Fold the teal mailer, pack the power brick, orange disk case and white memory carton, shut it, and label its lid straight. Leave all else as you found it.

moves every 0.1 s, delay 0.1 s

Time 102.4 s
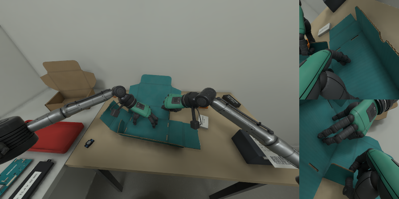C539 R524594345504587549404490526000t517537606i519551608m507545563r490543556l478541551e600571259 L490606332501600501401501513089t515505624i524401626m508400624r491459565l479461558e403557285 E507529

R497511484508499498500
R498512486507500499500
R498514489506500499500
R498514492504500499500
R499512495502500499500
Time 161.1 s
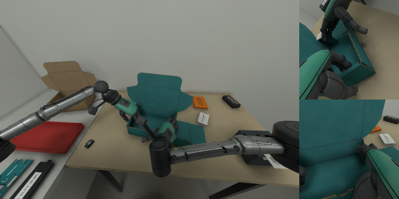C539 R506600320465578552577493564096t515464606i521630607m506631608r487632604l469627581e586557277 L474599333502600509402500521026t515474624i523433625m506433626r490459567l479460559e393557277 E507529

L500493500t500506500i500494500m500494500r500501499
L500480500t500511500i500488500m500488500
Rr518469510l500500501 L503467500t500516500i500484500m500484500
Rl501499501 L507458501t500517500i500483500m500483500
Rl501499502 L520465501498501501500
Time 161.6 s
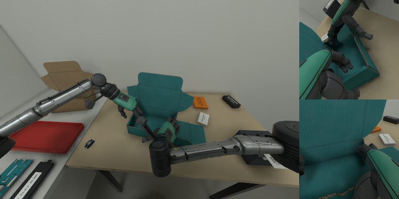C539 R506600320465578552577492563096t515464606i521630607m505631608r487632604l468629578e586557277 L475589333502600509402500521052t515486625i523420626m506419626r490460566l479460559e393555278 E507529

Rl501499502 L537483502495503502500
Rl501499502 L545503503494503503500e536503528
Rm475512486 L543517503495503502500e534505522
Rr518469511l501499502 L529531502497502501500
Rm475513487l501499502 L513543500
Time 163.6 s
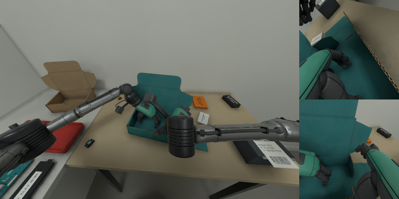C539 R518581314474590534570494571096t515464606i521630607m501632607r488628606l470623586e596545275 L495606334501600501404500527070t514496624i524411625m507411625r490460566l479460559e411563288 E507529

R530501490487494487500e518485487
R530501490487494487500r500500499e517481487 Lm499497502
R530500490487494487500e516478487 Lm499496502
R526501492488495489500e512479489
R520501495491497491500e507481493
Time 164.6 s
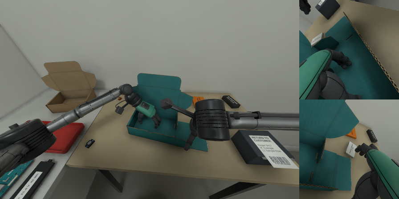C539 R539582304500600503558497581096t515464606i521630607m504630608r487631604l470623586e608531266 L495606334501600502404501527070t515495625i524411626m507411625r490460566l479460559e411563288 E507529

Lt501495500i500502500m499502500r500499499l500500499
Lt501490500i500505500m500505500r500500497l500500497
R501501503 Lt501489500
Lt501491500m500504500r500500497
Lt500493500i499503500m499502500r500500497l501499498
Lt500496500m499501500l501499498
Lt500498500i499502500r500499498l500499498
Lt500499500i500501500m500499500
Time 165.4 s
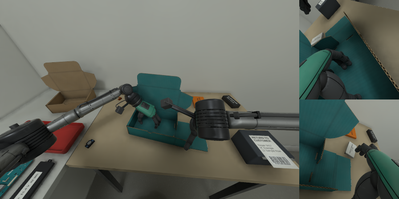C539 R540582305500600503558497581096t515464606i521630607m504630608r487631604l470623586e608531265 L495606334501600501404500526067t515494624i524411625m506413625r490460561l479459555e411563288 E507529

Rt500502503i499497504m500491504r500498502 Lr500499500l500501501
Rt503509509i496489510m500457507r499478509l500493507 Lr500500501
Rt501517513i495480514m501426488r500431501l504457519 L498514500
Rt500520513i495480512m502429469r502418474l508425501
Rt499516509i498486508m503457463r503437456l508427468 L498514500500500502500
Ri499493503r502475464l504459455
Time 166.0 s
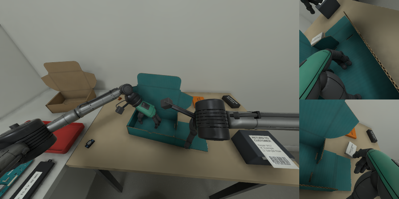C539 R540582305500600503558497581092t516479618i516612620m504559600r487565606l475579606e608531265 L495606334501600501403500526067t515494624i524411625m507413624r490459561l479460555e411563288 E507529

hold
Rm500498495r501499496l501500492
Rt499500500m500499497r501500498l501500498 Lr500500501l500500501
Rr500500498l500500498 Lt500500501
Rr500500498l500500498
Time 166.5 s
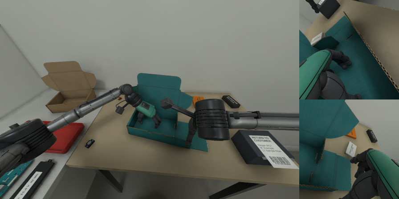C539 R540582305500600503558497581070t516488623i515601625m506544575r490540570l479538562e608531265 L495606334501600501403500526067t515494624i524411625m507413624r490459561l479460556e411563288 E507529

Rr500500498 Lr500500501l501500501
R500502502t500505501i500496500r500500497 Lt500501500
R500505502t500510501i500490500r500500498 Li499500501r500500502
R500508502t500512501i500491500 Ll500500501
R500509502t500512499 Lm500498501
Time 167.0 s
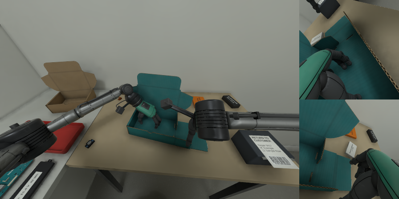C539 R540583305500600503558497581062t515492624i515596627m506543575r490540566l479538560e608532265 L495606334500600501403500526067t515494624i524411625m507413624r490460563l479460557e411563289 E507529

R500509501t500511494i500493491
R500508501t500513486i500490484
R499508502t501511484i501489483 Ll500500501
R499509502t500505491i500498492
R500509501t500503495i500499498
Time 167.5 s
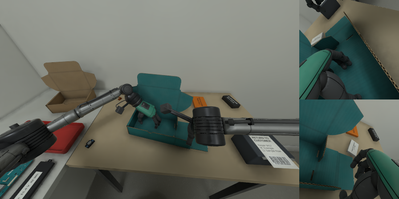C539 R539587304500600503558497581033t516513612i516579611m506543575r490540566l479538560e608534266 L495606334501600501404500526067t515494624i524411626m507412625r490459564l479460558e411563288 E507529

R501509501t500505498i500496500m500500499r500500499l500501499
R500509501500501500500t500501498i500499498m500500499l500501500
R500508502t500504500i500496499l500500499
R500508502t501510498i502491496m500500497r500500497l501500498
R500509501t500500499i500500499m500500501r500500501l501500500
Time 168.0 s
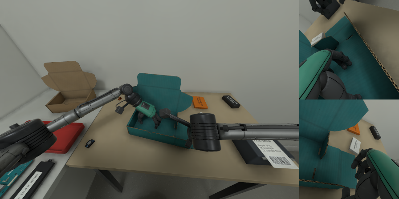C539 R539591304500600503559497581028t516517607i516577608m506543574r490540566l478539559e607536266 L495606334501600501404500526067t515494624i524411626m507412625r490459564l479460559e411563288 E507529

R500508501m500500501r500500501
hold
hold
Rt500499500
hold
R500504502
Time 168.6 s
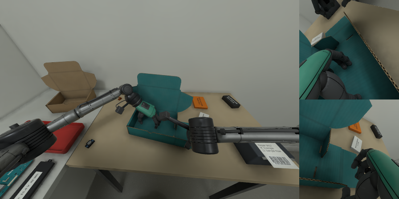C539 R539594304500600503559497581027t516517606i516577607m506543574r490540566l479539559e607537266 L495606334501600501404500526067t515494624i524411626m507412625r490459564l479460559e411563288 E507529

R500510502e499501501
R500515502e500504501
R500517502e499505501
R501514508
R504507523
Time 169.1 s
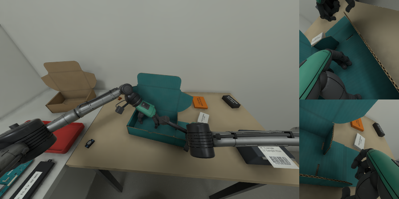C539 R539600304500600503559497581028t516517606i516577607m506543574r490540566l479539559e607539266 L495606334501600501404500526067t515494624i524411626m507412625r490459564l479460559e411564288 E507529

R503501532
R499499530500498500500
R492499526499493501500
R485500524498487501500
R479501521497483502500e493495507
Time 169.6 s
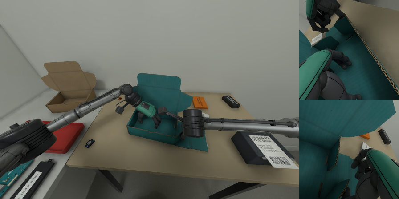C539 R538600318499600502553499585028t516517607i516577607m506543574r490540566l479539559e605539268 L495606334501600501404500526067t515494624i524411626m507412625r490459564l479460559e411563288 E507529

R476502517496481502500t501500500e493495507
R475502511496483502500e491498508
R476502506496489502500e489500510
R478502502496495502500t502500500
R481502498496498501500
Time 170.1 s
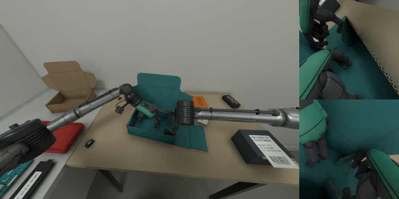C539 R526600323497600495529506596027t515517607i516577607m506543574r490540566l479539559e600537273 L495606334501600501404501526067t515494624i524411626m506413625r490459564l479460559e411563288 E507529

R485502496
R490502495498500501500t502499500
R494502496i500500501
R496502498t502497501
R499501500t503495501
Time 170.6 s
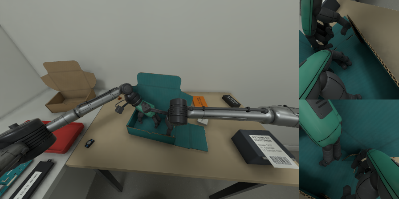C539 R520600321495600491527510596024t515521606i516577608m506543574r490540566l479539559e596538275 L495606334501600501404500526067t515494624i524411626m507412625r490459564l479460559e411563288 E507529

R503498503500501499500t504494501
R508492505502501499500t504493500i500501500
R513484507503501499500t502494500
R516478506503501499500
R517473504502502499500t498500499e510485491
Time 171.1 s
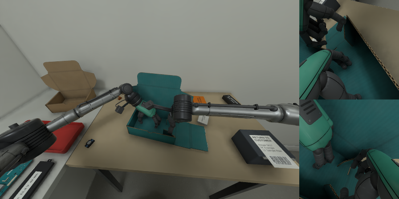C539 R524595323496600494528507596031t519514607i516577608m506543574r490540566l479539559e599536274 L495606334501600501404500526067t515494624i524411626m507412625r490459564l479460559e411563288 E507529

R516477502502499499500t498502499
R515489500502491500500
R514500498501485500500
R514503498501482501500t499501500
R513503499502482501500
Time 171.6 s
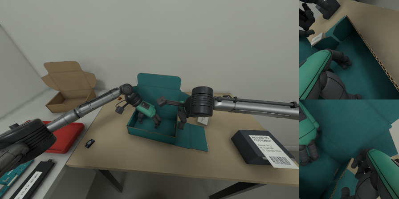C539 R532588322497600498514503599029t517516607i516577608m506543574r490540566l479539559e607532266 L495606334501600501404500526067t515494624i524411626m507412625r490459564l479460559e411563288 E507529

R513503499502482501500
R513503498501482501500
R514504498501482501500
R514504498501482501500
R513503498501481501500
